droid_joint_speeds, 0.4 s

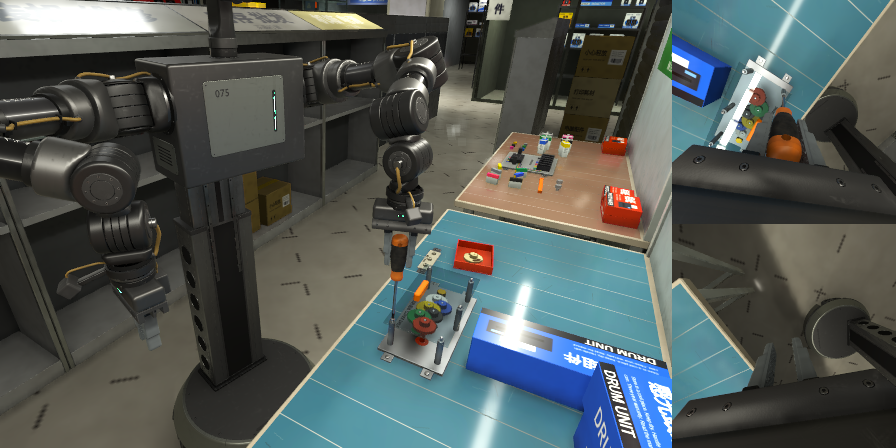R joints 105 62 -118 128 -74 -3 -117, 391 -390 181, 0 0 -100, -100 0 0, 24. L joints 104 2 -113 78 -70 18 110, 573 46 233, 1 -2 -100, -83 -56 0, 32. Torso joints 808. Base. Camera 979 -535 661, -64 63 -45, 70 72 2

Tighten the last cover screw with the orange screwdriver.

[0.00, 0.00, 0.00, 0.00, 0.00, 0.01, 0.00, 0.78, 0.12, -0.04, -0.26, 0.04, 0.27, 0.19, -1.54, 0.99, -0.002, 0.000, 0.000, 0.000]
